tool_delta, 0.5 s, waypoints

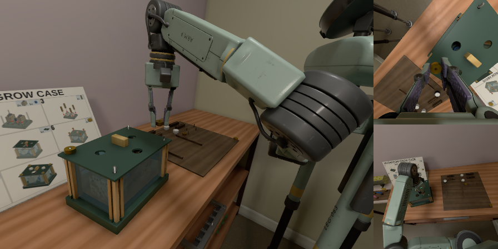R -60 159 464, 1 100 0, -97 1 -23, 22. Base. Camera 395, 4 34 94, 99 -11 0

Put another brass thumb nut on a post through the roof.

R611586506500501434490 B500500500
